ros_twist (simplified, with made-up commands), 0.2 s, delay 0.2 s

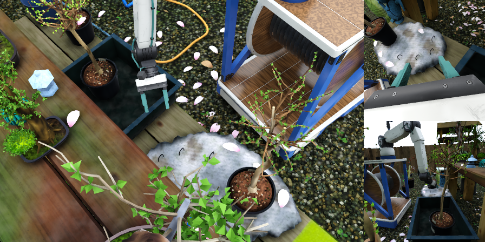R 792 -94 223, 31 69 -65, 87 -48 -9, 70. Camera 1059 548 1276, -25 -44 -86, -81 58 -6

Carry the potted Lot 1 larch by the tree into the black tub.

twist: {linear: {x: -0.037, y: 0.227, z: 0.016}, angular: {x: 0.02, y: -0.12, z: 0.57}}
gripper: {position: 0.070}
